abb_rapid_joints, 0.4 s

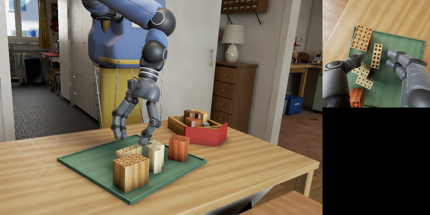R joints 101 35 -128 73 -68 -4 -75, 948 -493 121, 15 -34 -93, -92 -40 0, 59, tips 0 -41 176, 15 40 178, -15 40 178. Torso joints 755. Camera 1643 -868 405, -80 55 -24, 55 83 5
MoveAbsJ [101.4,35.3,-127.8,73.3,-68.0,-4.1,-75.1], vmax, fine, tool0;
g_MoveTo 59.1;
Set_thumb [0.0,-41.4,176.3];
Set_index [15.2,40.2,178.0];
Set_middle [-15.2,40.1,177.8];
Set_torso [755.4];

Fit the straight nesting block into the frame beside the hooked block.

MoveAbsJ [97.7,35.7,-124.4,71.7,-68.3,-6.9,-76.3], vmax, fine, tool0;
g_MoveTo 50.7;
Set_thumb [0.0,-36.8,176.3];
Set_index [15.2,35.2,178.0];
Set_middle [-15.2,36.2,178.3];
